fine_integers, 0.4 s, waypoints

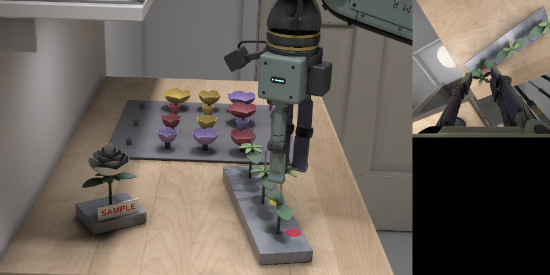R 605 329 974, 0 0 -100, -44 -90 1, 37. Base. Camera 702 1134 1327, 0 -93 -37, -100 -1 3
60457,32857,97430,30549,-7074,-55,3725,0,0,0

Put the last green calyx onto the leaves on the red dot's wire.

60610,32866,96844,30565,-7078,-48,3578,-5,6,0
